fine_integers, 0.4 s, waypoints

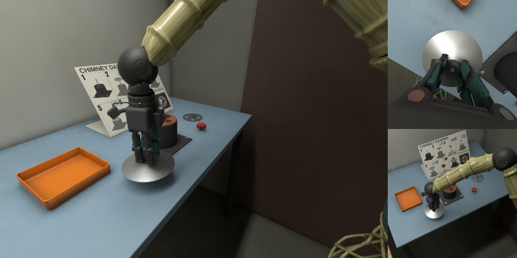R 765 -99 85, 0 0 -100, 1 -100 0, 30. Camera 570 289 375, 15 -88 -45, -98 -18 3
76494,-9854,8477,31367,233,-27,3032

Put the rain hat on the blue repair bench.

76488,-9797,3884,31346,-1349,-34,1915
